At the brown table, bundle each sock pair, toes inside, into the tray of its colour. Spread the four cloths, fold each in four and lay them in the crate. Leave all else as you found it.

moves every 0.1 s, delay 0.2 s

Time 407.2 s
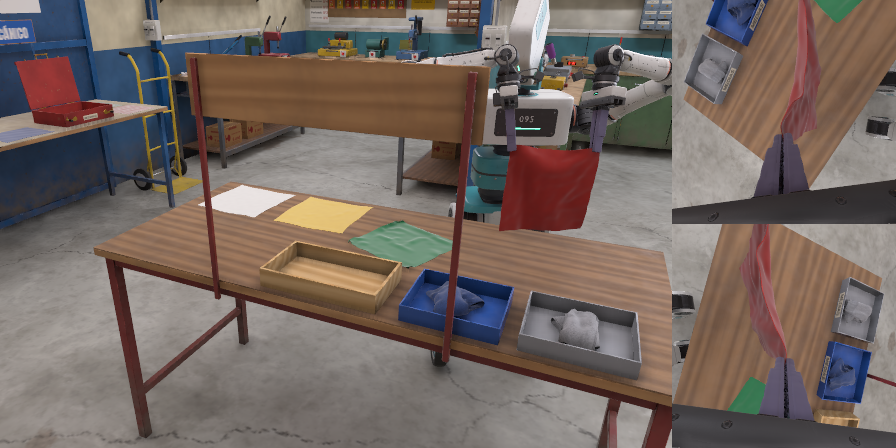C523 R627599624506594467466471411002e557554679 L685599619488594468480529593002e762554663

hold
hold
hold
hold
hold
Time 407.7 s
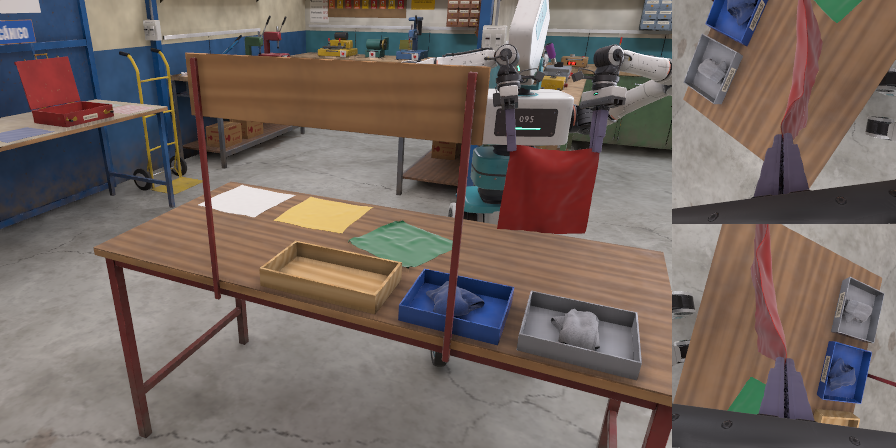C523 R627599624506594467466471411002e557554679 L685599619488594468480529593002e762554663

hold
hold
hold
hold
hold
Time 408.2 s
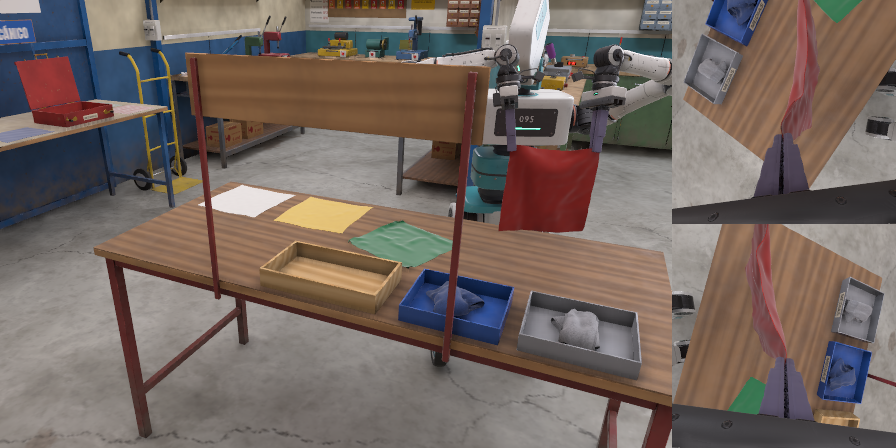C523 R627599624506594467466471411002e557554679 L685599619488594468480529593002e762554663

hold
hold
hold
hold
hold
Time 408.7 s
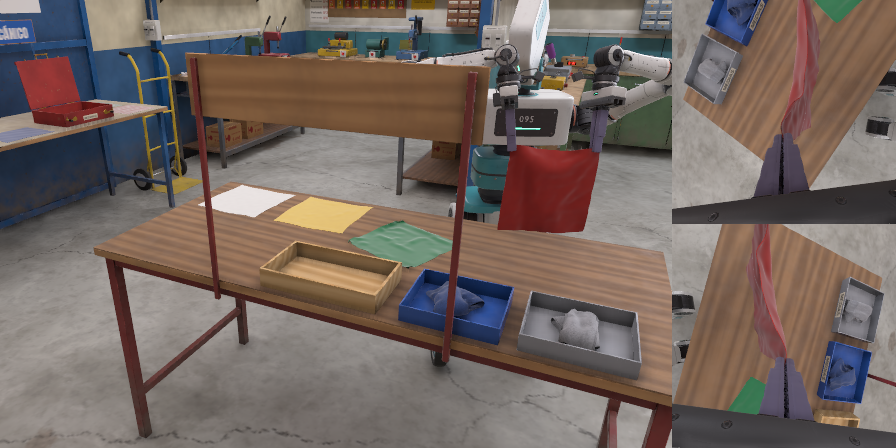C523 R627599624506594467466471411002e557554679 L685599619488594468480529593002e762554663

hold
hold
hold
hold
hold
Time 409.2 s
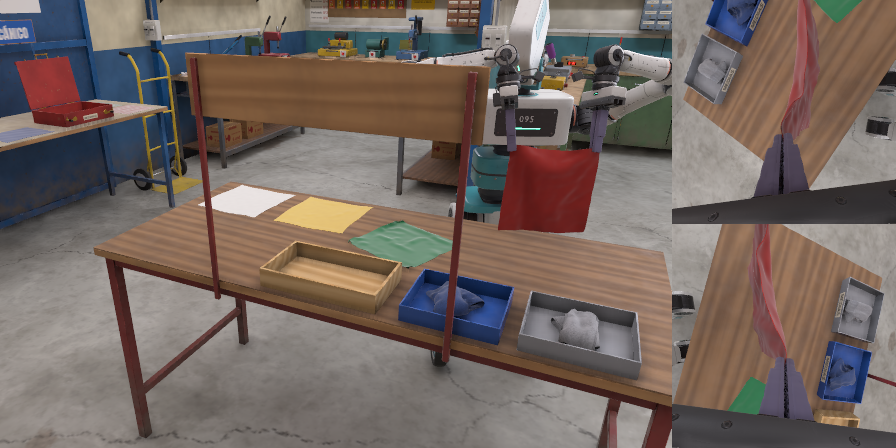C523 R627599624506594467466471411002e557554679 L685599619488594468480529593002e762554663

hold
hold
hold
hold
hold
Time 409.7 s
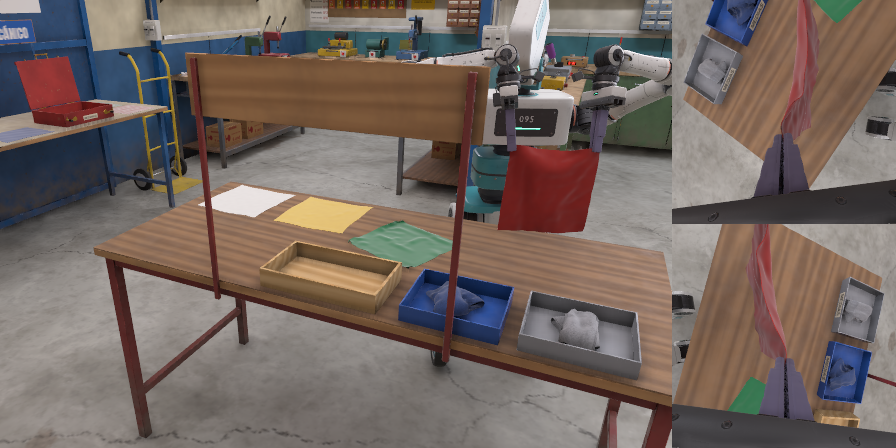C523 R627599624506594467466471411002e557554679 L685599619488594468480529593002e762554663

hold
hold
hold
hold
R500505503 L501505503
R500511506 L501511506
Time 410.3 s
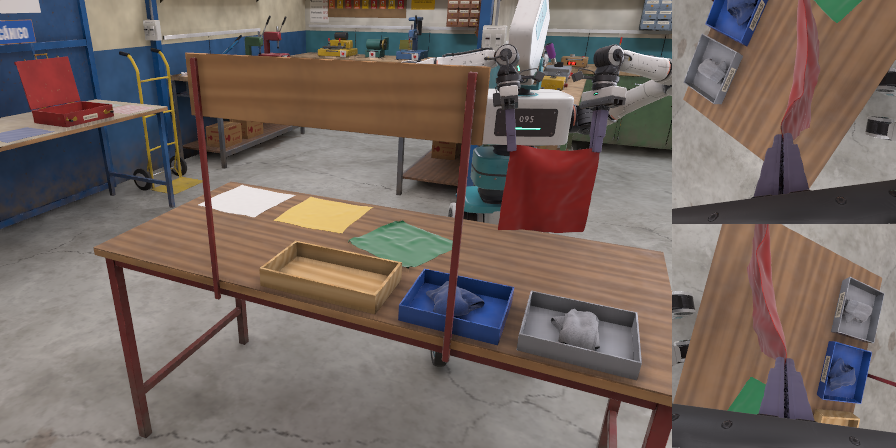C523 R627599624506594467466471411002e557554679 L685599619488594468480529593002e762554663

R500517508501500500500 L501518508501500499500
R499522509 L501522509e503504500
R499526507501500500500 L500525506502500499500e504505499
R500527503502500500500 L501526503e502507497
R500525497502501501500 L500526497502499500500
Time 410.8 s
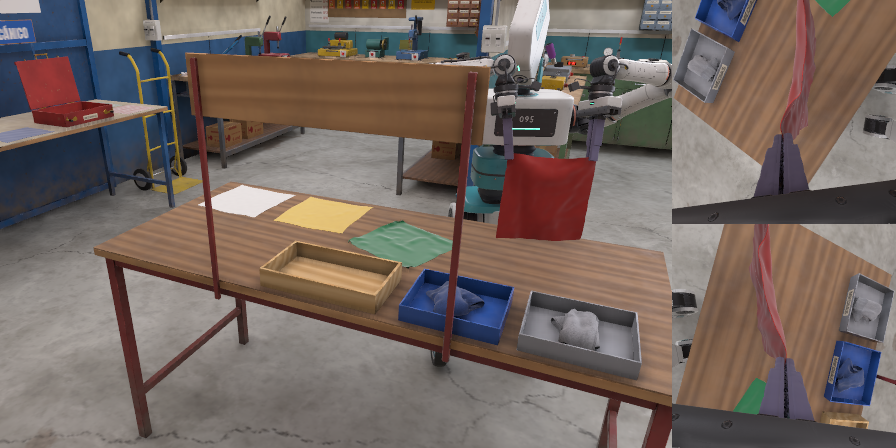C523 R626608627506594468466471410002e555557679 L686608623489594469480529594002e764556663

R499523490502503501500e504504493 L500523490502497499500
R499521481501503501500 L499521481501497499500
R498519473501503501500 L498519473500497499500
R498519472501503500500 L498519472501497499500
R498519474500503500500 L498519474501497500500
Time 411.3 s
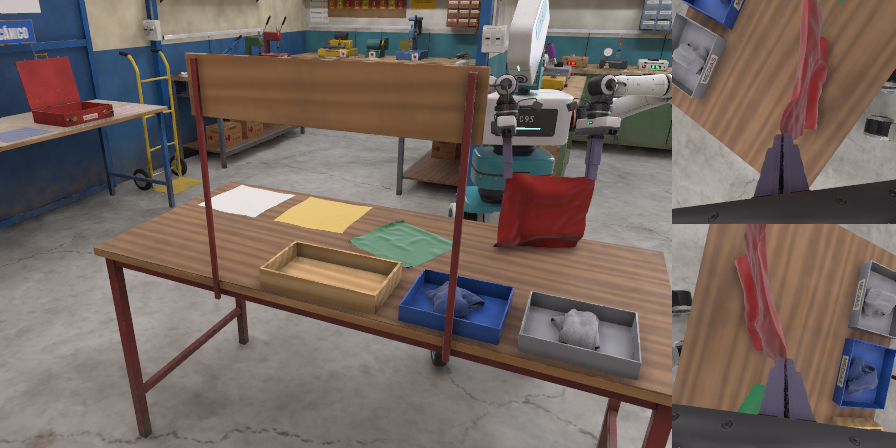C523 R626621622504595471463474411002e556561675 L685621617492595471477526594002e763560660

R498519476500503500500 L498519476500497500500
R499519477500503500500 L499519477500497500500
R499520477500503500500e510507490 L499519476500497500500e490507492
R499520476500502501500 L499520476500497500500e490507492
R499519477500502501500 L498520478500498500500
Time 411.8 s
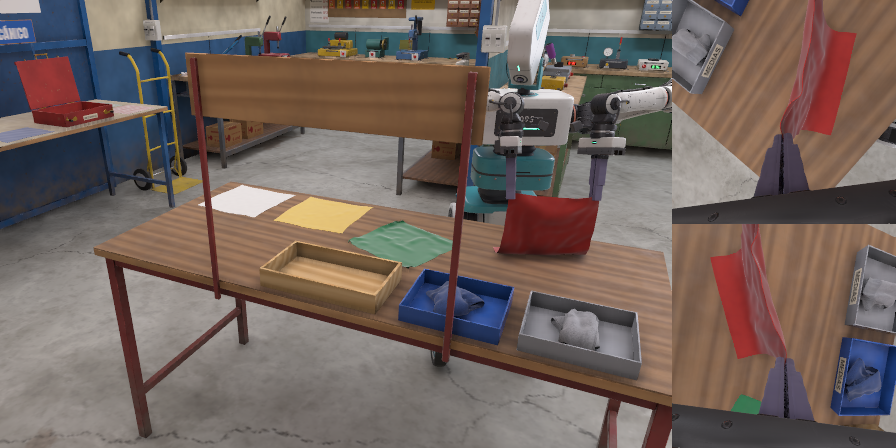C523 R625632608502596472458475413002e560566668 L684632603494596473472524593002e757566653

R498520478500503500500 L499521478500498500500
R498522478500503500500 L499521478500497500500
R499522478500502500500 L498521478500497500500
R499522479500502500500 L498522479500498500500
R498522479500502500500 L499523479500498499500
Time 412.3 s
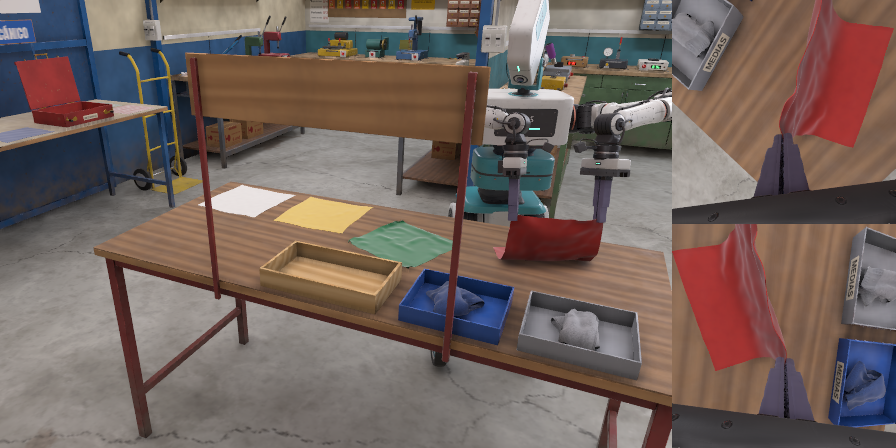C523 R624644595499596473454476414002e566572662 L683644591496596474467523592002e750572648

R499522480500503500500 L499523479499497499500
R499523480500503500500 L498523480499497500500e486511493
R499523480500503500500 L499523480500497501500
R499523479500503499500 L499523480500497501500
R499523480500503499500 L499523480500497501500
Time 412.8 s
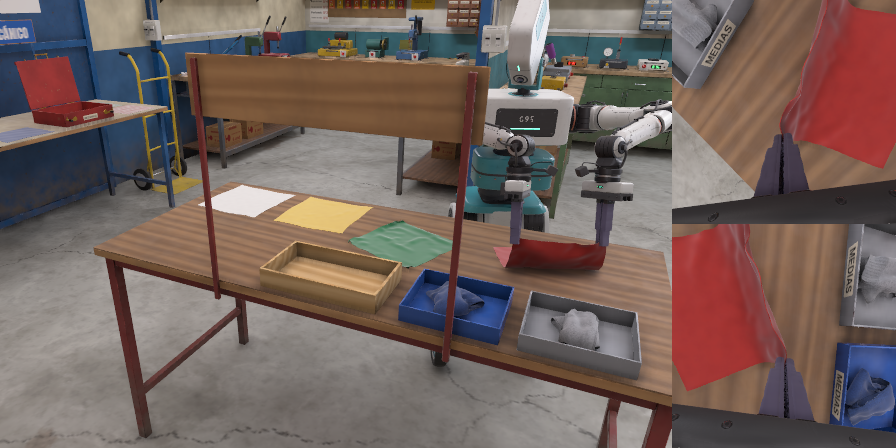C523 R623656584498597475450477417002e573580656 L682657579498597474463523590002e742579643

R498523480500503499500e516514493 L498523480500497501500
R499523480500503499500 L499523481501497501500
R499523481500503500500 L499523481501497500500
R499521482499503500500 L499520482500497500500
R499517484499503499500 L498517484499497501500
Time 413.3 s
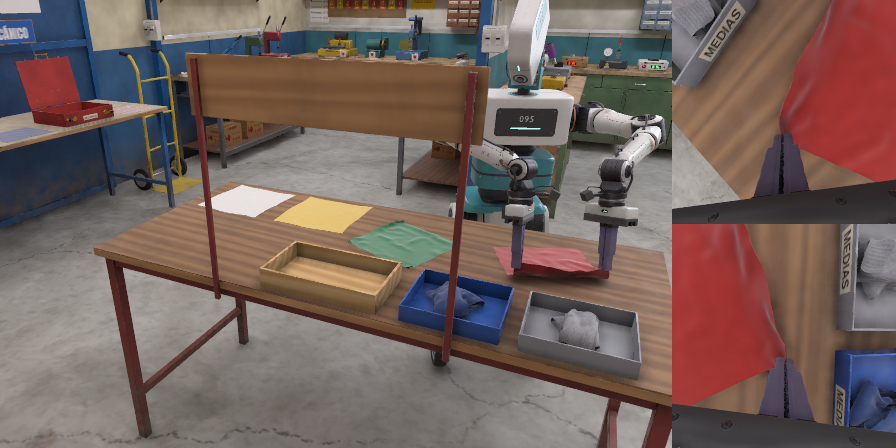C523 R622670572498597476445479419002e582589651 L682670568498597476457520588002e733589640

R499512488 L499512487
R500508491499502500500 L499509491499498500500
R500504495
L500502499
hold
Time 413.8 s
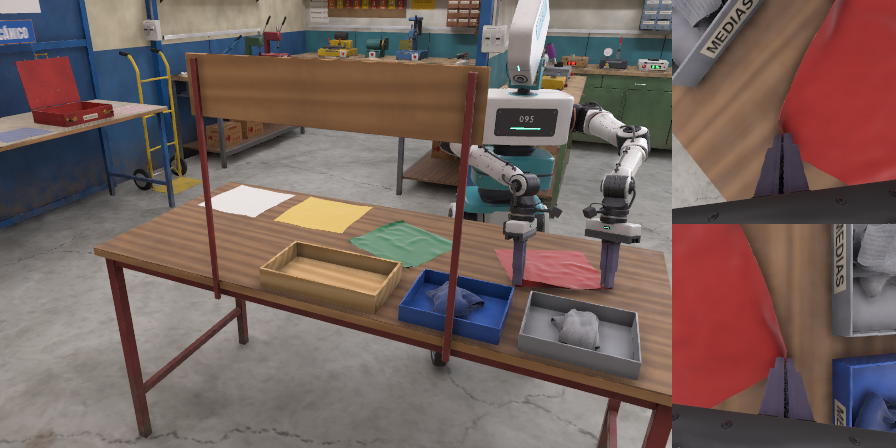C523 R622677566498597476441479422002e592597649 L681677561498597476453520586002e723597639

L501501500
R500500499500500500527 L501501500500500500527
R498500498 L502500497
R497499496500500499531 L503499495500500500531
R496499495 L503499494
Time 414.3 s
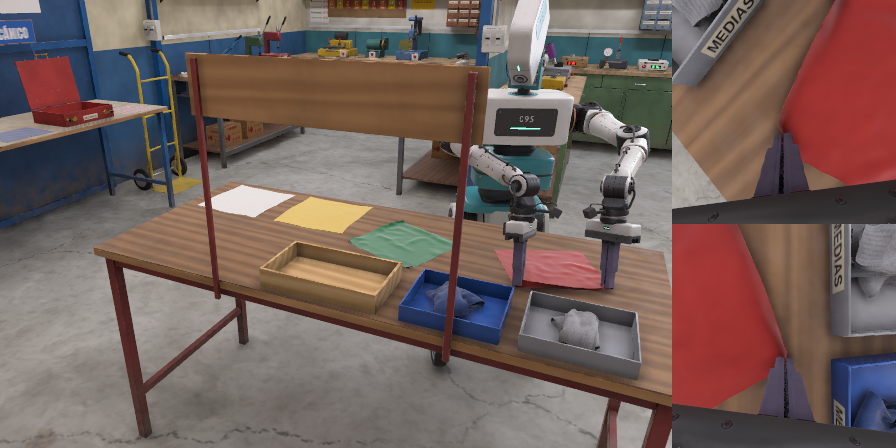C523 R622677565498597475441479422002e592598649 L681677561498597476453521586002e723598639

R496499495500500500536 L503499494500500500536
R497499494 L503499495
R497499495 L503499495
R498499497
hold
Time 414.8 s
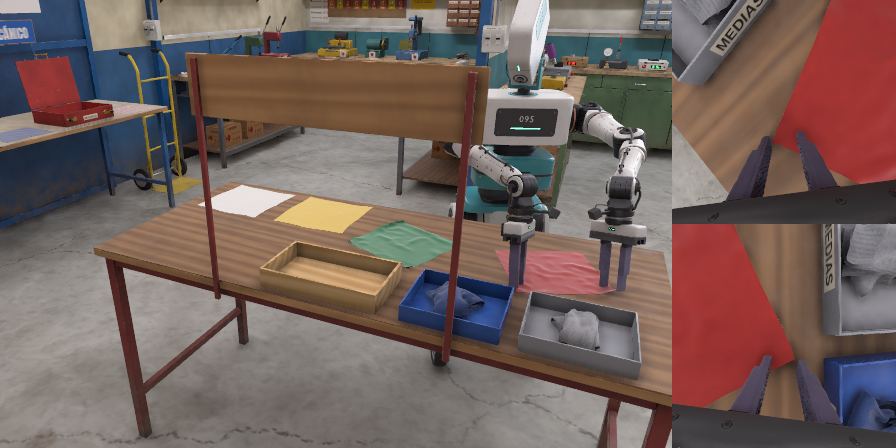C523 R619676562499597476441479422038e595599649 L683677558498597476453521586038e720599639

hold
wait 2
R499500500
R499498501 L500497500
R499495501500501500500 L501494500500499501500
R500490502500503500500 L501489502500497501500
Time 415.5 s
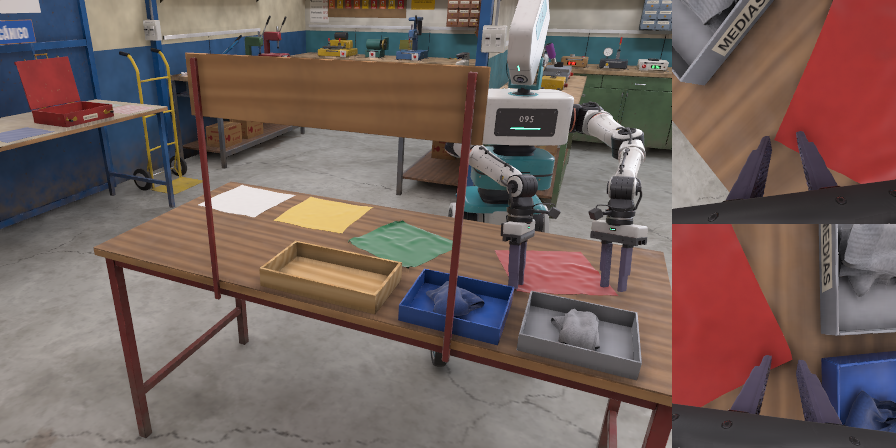C523 R619676562498597476441479422038e595599649 L683677557498597476453521586038e719599639

R501485504500504499500 L500485503500496501500
R500481505500505499500 L499481504500495501500
R501479505501507498500 L499478505501493502500e506483501
R503478506501508498500e495484502 L499478506501492502500
R503480506500509498500e494483502 L498480506501491502500
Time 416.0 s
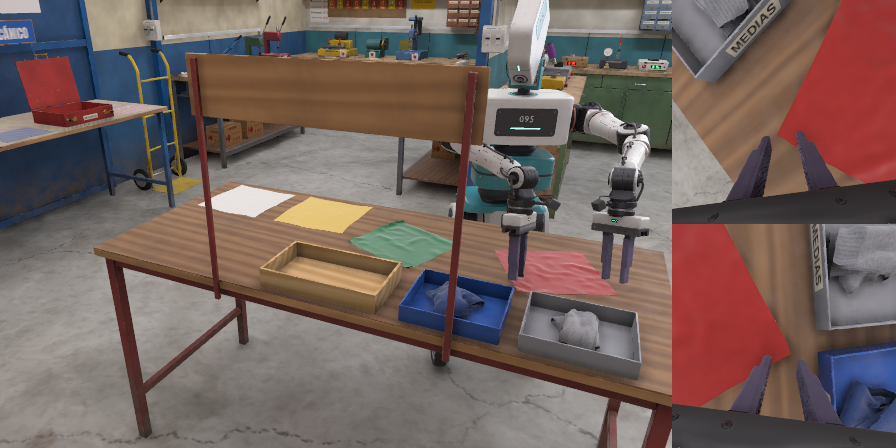C523 R619670564498597475436480426038e592595649 L683670558498597475448520583038e723595639

R503484505500508498500 L497484505500492502500
R503489503500506498500 L498489504500494502500
R502493502500504499500 L499493502501496501500
L499497501
L499500501500500500500
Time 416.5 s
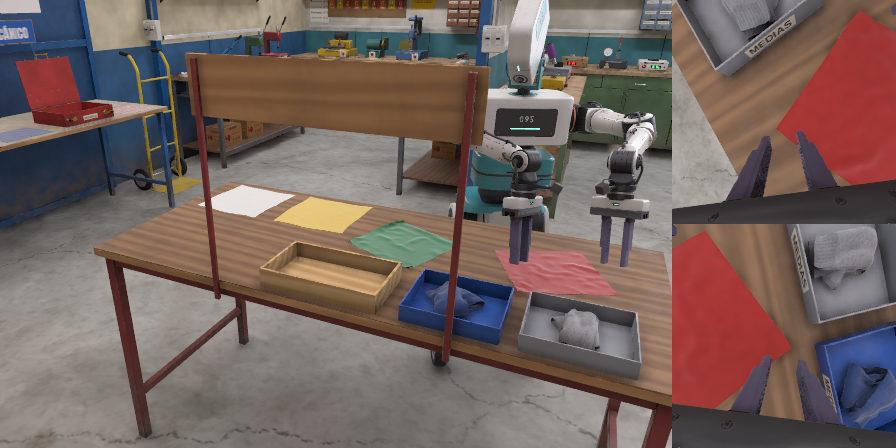C523 R621660566498597476425482436038e589588650 L682660561498597476436517574038e726587639

hold
hold
hold
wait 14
R500502497500500498500 L500502498500500501500
R501504495500500497500 L500505495500500503500
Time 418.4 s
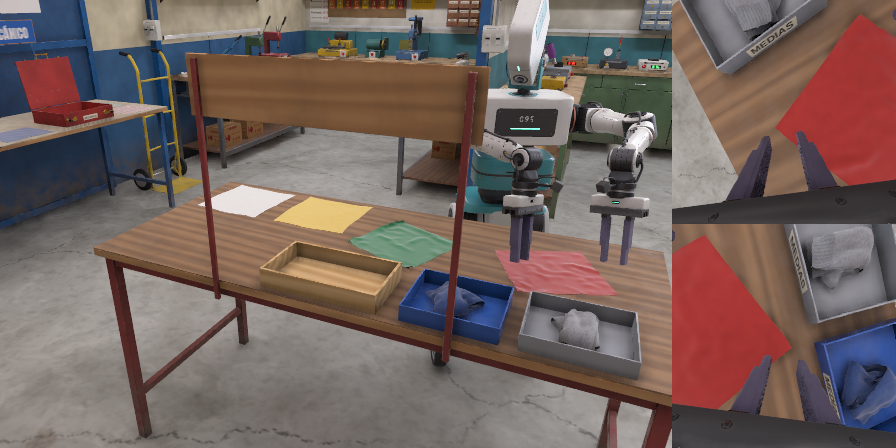C523 R621659566498597476424483437038e589587650 L682659562498597476435517574038e726587639

R502507493500499495500 L500508493500501505500
R502509491499499493500 L501510491500501507500
R501512490499499492500 L501513491500501509500
R502514489499499490500 L500515490500501510500
R503515491499499490500 L500516492500501510500
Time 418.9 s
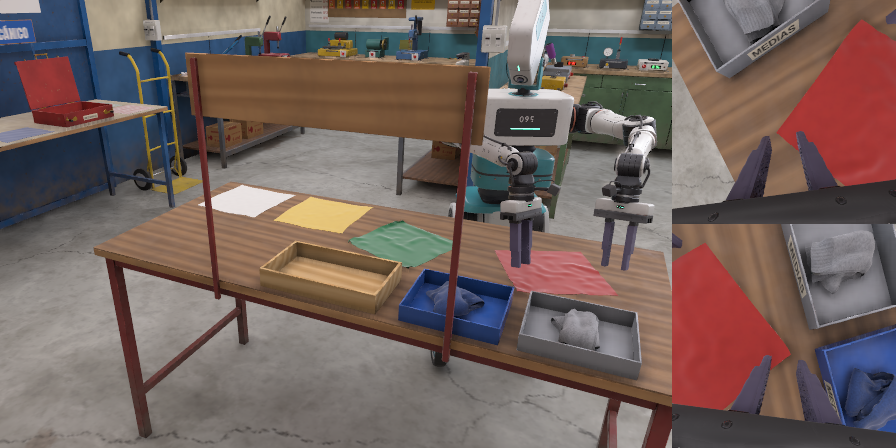C523 R621662564505597475424488436038e589591649 L682662559491597476434512574038e726591639

R503515493499499490500 L499516494500501509500
R502515496499499491500 L498515496500501508500
R502516497499499493500 L498515498500501507500
R501515499 L499513499500500504500
R501513500500500499500 L500512499
